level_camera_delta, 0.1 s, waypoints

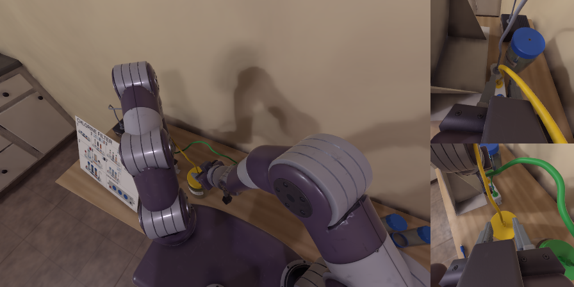R -57 607 303, -49 73 48, 70 0 71, 44. L -302 683 459, -53 70 47, 65 -1 76, 28. Base. Camera 830, 0 81 58, 100 0 0

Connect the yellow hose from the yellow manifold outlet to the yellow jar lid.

R504497499497498495500 L501447501499500500516 B501500500
